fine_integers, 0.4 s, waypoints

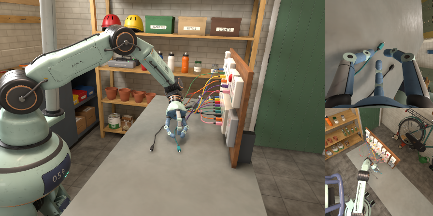R 468 251 44, 23 -75 -62, -73 -56 40, 26, tips 0 -21 147, 18 11 146, -18 10 146. Base. Camera 563 -560 477, -19 91 -36, 98 21 3
46757,25069,4391,21831,-8392,7048,2571,0,-2076,14672,1825,1093,14617,-1765,1048,14614,0,0,0

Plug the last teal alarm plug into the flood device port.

47696,20962,3386,21886,-8134,7128,2570,0,-2123,14670,1814,1092,14622,-1754,1053,14618,-1,-2,0
